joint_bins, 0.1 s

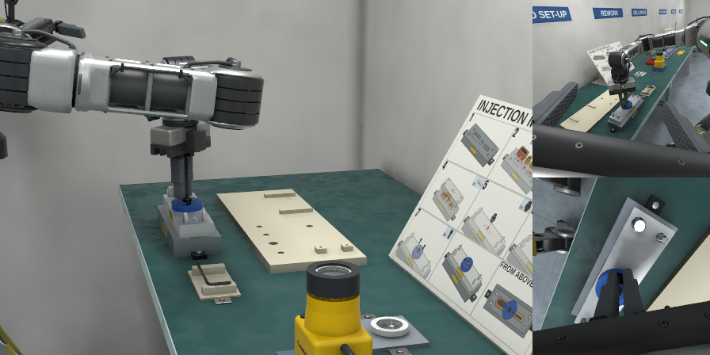R joints 81 20 -89 105 -99 90 -31, 379 -19 78, 0 0 -100, 90 44 0, 7. L joints -13 39 60 128 -41 90 -58, 253 288 318, 34 -94 -7, -89 -29 -35, 110. Torso joints 376. Base. Camera -229 -1406 471, 48 85 -24, 87 -49 0

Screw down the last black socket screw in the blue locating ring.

126 127 130 127 126 130 172 1 128 128 128 128 128 128 128 255 128 128 128 128
